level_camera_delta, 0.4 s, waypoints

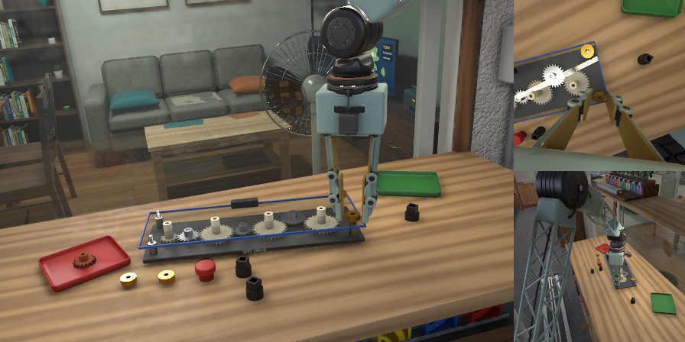R 159 424 854, 0 100 0, 95 0 -31, 37. Base. Camera 495, -3 36 93, 100 7 0

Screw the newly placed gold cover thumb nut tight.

R500499500500422500500 B500499500
